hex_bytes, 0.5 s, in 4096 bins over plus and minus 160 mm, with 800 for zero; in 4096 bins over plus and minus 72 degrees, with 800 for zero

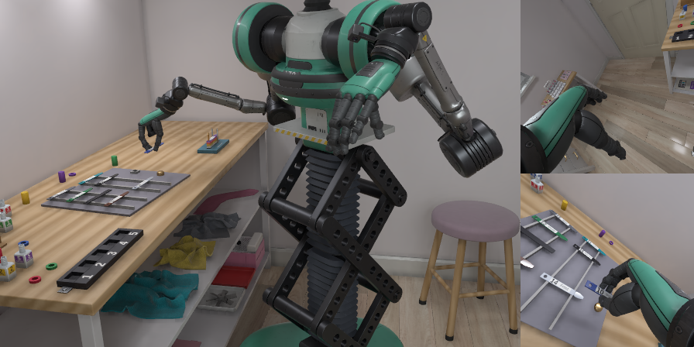R -369 457 1715, -4 100 2, -95 -4 31, 9, tips 15 33 124, 24 57 126, 6 58 125, -10 42 56, -22 41 52. L 158 243 916, 0 100 0, 79 0 62, 96, tips 15 12 123, 21 -106 124, 4 -106 125, -13 -107 122, -28 -104 102. Base. Camera 576, -1 31 95, 100 4 0

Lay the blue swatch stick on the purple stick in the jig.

20A7DC8078028007E3FFF800800800800800800800800800800800800800800800800800800800800800000800800800800800800800800800800800800800800800800800800
